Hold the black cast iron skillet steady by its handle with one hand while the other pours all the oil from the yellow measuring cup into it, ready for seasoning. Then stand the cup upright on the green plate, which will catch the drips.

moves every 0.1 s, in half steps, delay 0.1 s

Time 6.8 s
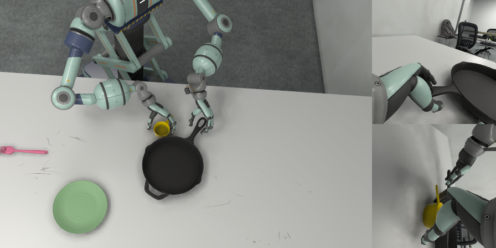C565 R511915429496577436600501494085t515499625i521599626m504598625r488598622e409864440 L551906430466578447415499553043t516483624i521425626m504425625r488424622e573873548

Rt500510501i500494501m500497500 Lt499496500i500506500m500505500r500505500
Rt500509500i500494501m500496500r500498500 Lt499496500i500506500m500505500r500505500
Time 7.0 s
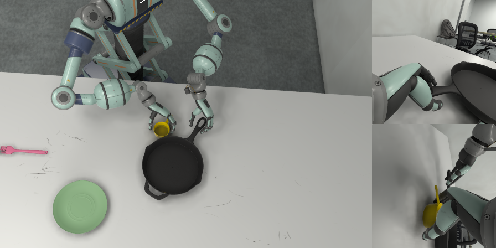C565 R511915429496577436600501494076t515505626i521596627m504597625r488595622e409864440 L551906430466578447415499553038t515481624i521428626m504428625r488427622e573873548

Rt500508500i500495500m500496500r500498500 Lt500496500i500506500m500505500r500505500
Rt500506499i500496500m500496500r500497500 Lt500496500i500501500m500505500r500505500
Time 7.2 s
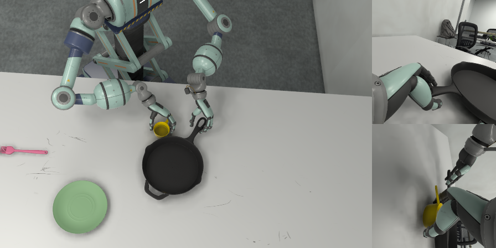C565 R511915429496577436600501494067t515511626i521592627m504594625r488594622e409864440 L551906430466578447415499553033t515478624i521430626m504430625r488430622e573873548

Rt500490498i500505498m500498500 Lt500496500m500505500r500505500
Rt500492499i500503499m500495500r500495500 Lt500495500m500501500r500505500
